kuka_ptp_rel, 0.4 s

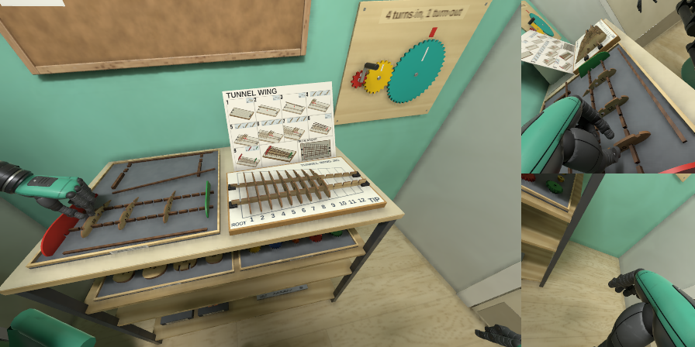R joints 83 112 -123 123 -163 17 -118, 301 -433 711, 0 0 -100, 100 0 0, 96, tips 15 -12 123, 21 106 124, 4 106 125, -13 107 122, -28 104 102. L joints 109 105 -105 72 132 -89 -96, 318 594 901, 4 -9 -99, -48 87 -10, 4, tips 15 -33 125, 15 -60 126, 6 -44 74, -10 -41 66, -21 -39 59. Torso joints 215. Base. Head 15 30. Camera 157 24 1275, 74 23 -63, 26 -96 -4

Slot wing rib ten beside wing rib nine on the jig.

L: PTP_REL {A1 -0.67, A2 -0.35, A3 -1.94, A4 -0.38, A5 1.13, A6 1.70, A7 -1.68}
L: GRIP(3.6)
